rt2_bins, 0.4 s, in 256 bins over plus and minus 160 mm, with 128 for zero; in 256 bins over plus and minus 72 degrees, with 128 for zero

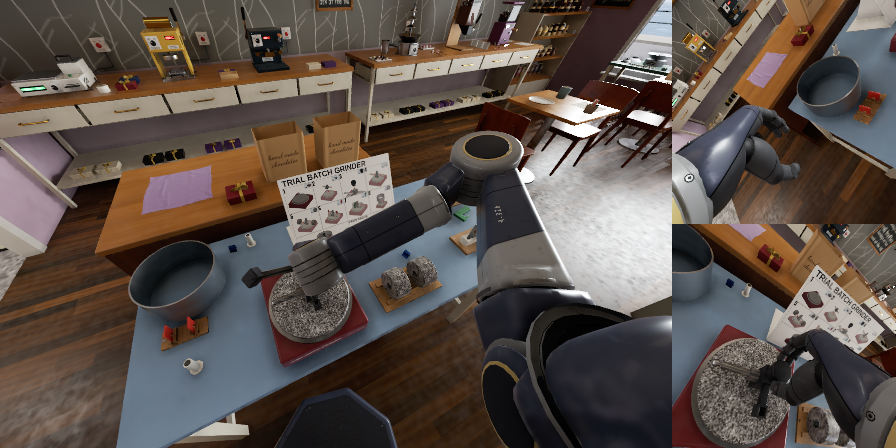R 405 -5 202, 0 0 -100, 100 4 0, 30, tips 15 24 124, 24 69 125, 6 69 125, -10 42 56, -22 42 51. L 371 601 285, -2 -1 -100, -97 25 2, 52, tips 15 -14 125, 24 -80 125, 6 -80 125, -10 -40 66, -22 -39 60. Base. Camera 110 -15 692, 67 -15 -73, -21 -98 0

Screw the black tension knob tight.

0 128 127 128 128 128 53 214 128 128 128 128 128 128 128 128 128 128 128 128 128 128 128 128 128 128 128 128 128 118 128 128 128 128 128 128 128 128 128 128 128 128 128 128 128 128 128 128
